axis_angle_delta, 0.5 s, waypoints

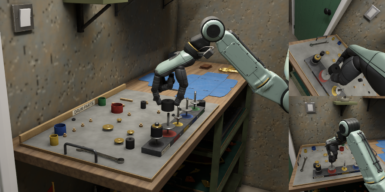R 417 240 147, 1 0 -100, 86 50 1, 21, tips 20 29 148, 20 84 150, 8 53 76, -13 51 67. Base. Camera -164 1154 514, 57 -76 -31, -80 -60 1

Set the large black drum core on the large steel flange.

position: -0.4 0.0 -0.5; rotation: -0.14 0.96 0.22 0.5; gripper: 0.6; thumb: 0.0 0.8 -0.2; index: 0.1 -0.9 -0.2; middle: 0.0 0.0 0.0; ring: 0.0 0.0 0.0
base: 0.0 0.0 0.0
